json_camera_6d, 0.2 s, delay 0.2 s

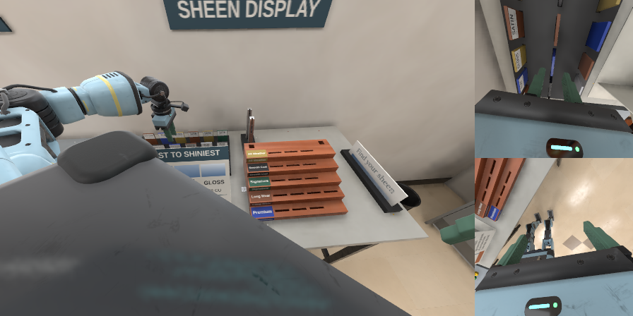R 362 135 207, 0 68 74, 84 40 -37, 110. L -288 -98 698, -3 66 75, -4 75 -66, 34. Base. Head 33 47. Camera 588, 0 -68 -73
{"right": {"position": [0.362, 0.135, 0.207], "rotation": [0.544, -0.616, 0.569, 0.839, 0.402, -0.367], "gripper": 0.110}, "left": {"position": [-0.288, -0.098, 0.698], "rotation": [0.999, 0.048, -0.005, -0.040, 0.747, -0.663], "gripper": 0.034}, "base": [0.000, 0.000, 0.000], "head": [0.584, 0.823]}

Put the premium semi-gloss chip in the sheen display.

{"right": {"position": [0.362, 0.136, 0.207], "rotation": [0.544, -0.616, 0.570, 0.839, 0.402, -0.367], "gripper": 0.110}, "left": {"position": [-0.295, -0.080, 0.721], "rotation": [0.997, -0.055, 0.057, 0.079, 0.733, -0.676], "gripper": 0.034}, "base": [0.000, 0.000, 0.000], "head": [0.584, 0.823]}
